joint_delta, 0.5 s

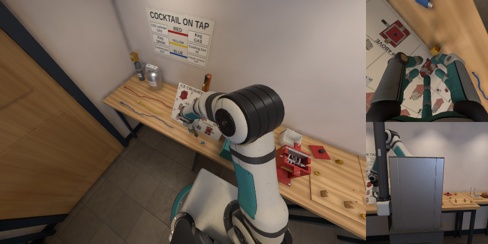R joints -54 34 111 -43 30 8, 446 391 100, 39 -4 -92, 11 99 0, 40, tips 0 -28 147, 27 -9 147, 16 23 147, -16 23 147, -26 -8 147. Torso joints 706. Base. Camera 3 225 839, 48 27 -83, 50 -87 0

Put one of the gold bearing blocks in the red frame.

R499570484426463584500t500500500i500500500m500500500r500500500l500500500 B500500500
